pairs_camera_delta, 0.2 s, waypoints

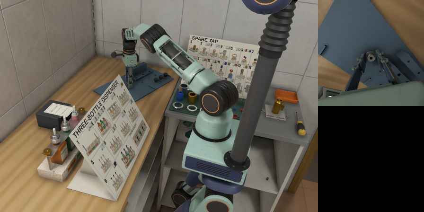R -170 -136 1644, -6 82 57, -34 -56 76, 35. Base. Camera 1722, 7 -82 -57

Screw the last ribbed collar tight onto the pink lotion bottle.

position x=+0 y=-6 z=-4 grip=-8 | base forward=+0 left=+0 turn_left=+0.0
